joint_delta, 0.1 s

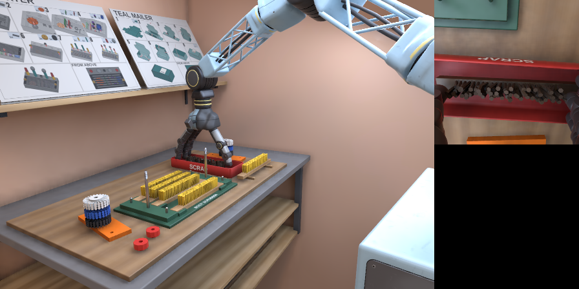R joints 29 55 25 71 -24 59 -10, 856 -225 56, -1 -1 -100, 99 16 -1, 152, tips 0 -94 175, 30 99 172, 0 93 176, -30 100 172. Torso joints 495. Camera 67 575 376, 66 -72 -24, -74 -67 -2

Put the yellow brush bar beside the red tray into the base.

R505486508498502517496500t500496498i500501500m500502500r500501500
